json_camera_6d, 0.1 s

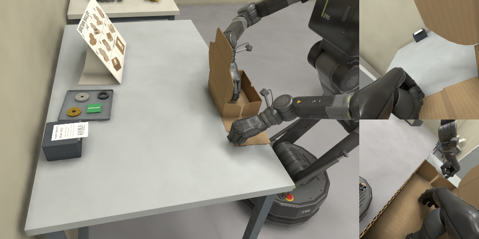R 231 -121 1280, -4 77 64, 21 63 -75, 79, tips 15 0 125, 21 93 125, 4 93 125, -13 94 121, -28 95 107. L 196 75 1062, -33 66 68, 91 2 42, 0, tips 21 -44 80, 17 -48 125, 6 -44 74, -10 -40 66, -22 -38 59. Base. Camera 1551, 4 -76 -65
{"right": {"position": [0.231, -0.121, 1.280], "rotation": [0.976, -0.106, 0.190, 0.214, 0.632, -0.745], "gripper": 0.079, "thumb": [0.015, 0.000, 0.125], "index": [0.021, 0.093, 0.125], "middle": [0.004, 0.093, 0.125], "ring": [-0.013, 0.094, 0.121], "little": [-0.028, 0.095, 0.107]}, "left": {"position": [0.196, 0.075, 1.062], "rotation": [-0.265, -0.755, 0.599, 0.905, 0.019, 0.425], "gripper": 0.000, "thumb": [0.021, -0.044, 0.080], "index": [0.017, -0.048, 0.125], "middle": [0.006, -0.044, 0.074], "ring": [-0.010, -0.040, 0.066], "little": [-0.022, -0.038, 0.059]}, "base": [0.000, 0.000, 0.000]}

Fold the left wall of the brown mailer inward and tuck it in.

{"right": {"position": [0.231, -0.121, 1.281], "rotation": [0.976, -0.106, 0.191, 0.214, 0.632, -0.745], "gripper": 0.078, "thumb": [0.015, 0.000, 0.125], "index": [0.021, 0.093, 0.125], "middle": [0.004, 0.093, 0.125], "ring": [-0.013, 0.095, 0.122], "little": [-0.028, 0.095, 0.107]}, "left": {"position": [0.217, 0.077, 1.063], "rotation": [-0.308, -0.745, 0.592, 0.893, -0.012, 0.449], "gripper": 0.000, "thumb": [0.022, -0.044, 0.080], "index": [0.018, -0.046, 0.124], "middle": [0.006, -0.044, 0.075], "ring": [-0.010, -0.040, 0.066], "little": [-0.022, -0.038, 0.059]}, "base": [0.000, 0.000, 0.000]}
